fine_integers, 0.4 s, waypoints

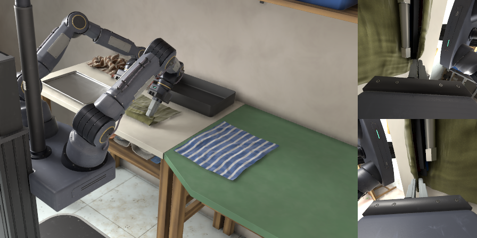R 447 -105 42, -62 0 -79, 79 0 -62, 7. L 448 94 42, -62 0 -79, -79 0 62, 2. Base. Camera -753 -1172 919, 70 53 -49, 63 -77 7
44678,-10544,4218,-18424,-18344,6304,737,44782,9384,4240,18375,-18355,-6299,200,0,0,0

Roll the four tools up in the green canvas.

44951,-10621,3985,-18237,-18160,6529,758,45008,9357,4103,18237,-18198,-6568,0,-2,-27,-1
